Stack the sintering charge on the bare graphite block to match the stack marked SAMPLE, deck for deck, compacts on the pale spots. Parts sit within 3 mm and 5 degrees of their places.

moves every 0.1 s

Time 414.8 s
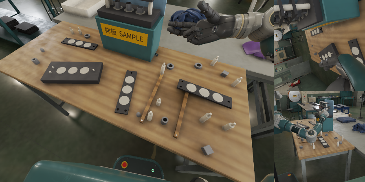C557 R541544339409459489461573555096t515488623i523606624m506606625r490540566l479539560e619581257

R573486512482519533500
R580487512482520535500
R585485511481520537500e509501459
R585483512481519539500e508495465
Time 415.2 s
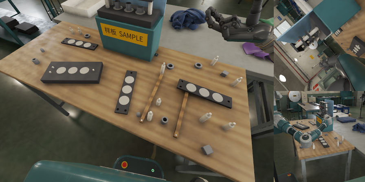C557 R576537346442423528440563550096t515488623i523606624m506606625r490540566l479539560e623584240

R577481512482517540500e507490475
R567483514482513541500e504493486
R558486516483510541500e503493493
R550492518483507542500e502493499
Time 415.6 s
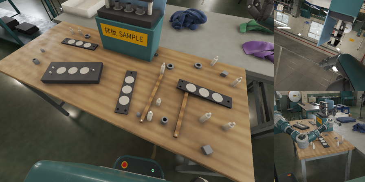C557 R608530353499417556421535550096t515488623i523606624m506606625r490540566l479539560e625580232

R543499520483505542500e502492503
R537507521482504542500e501493506
R532517522480503542500e501493508
R528526522477502543500
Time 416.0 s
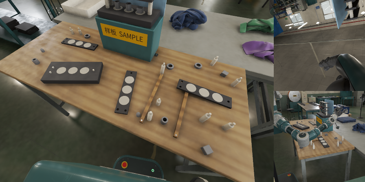C557 R626533362540443571413502550096t515488623i523606624m506606625r490540566l479539560e626577234

R525535522475502543500
R524544519473504542500
R524549514472505539500
R523548507472507535500
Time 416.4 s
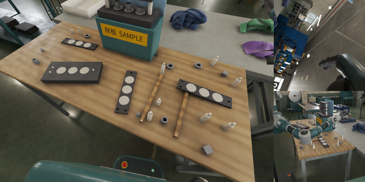C557 R640554372560511579426469560096t515488623i523606624m506606625r490540566l479539560e626572238

R521543500474508530500e500485511
R518539494476508527500e501481510
R518531488478509524500e501481508
R515526484479510523500e500484508
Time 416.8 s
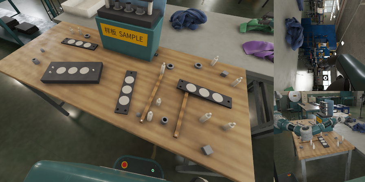C557 R648573370553560560447468579096t515488623i523606624m506606625r490540566l479539560e627565242

R512522482480509521500e499487508
R510517480482509520500e499488506
R508512478484509519500e500486505
R506507478486509518500e500487505
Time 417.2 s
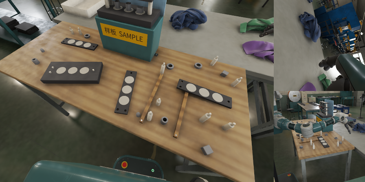C557 R653582361537586534466478591096t515488623i523606624m506606625r490540566l479539560e626559244

R505504478487508516500
R503503478488507515500
R502500479489507514500
R502498481490507512500
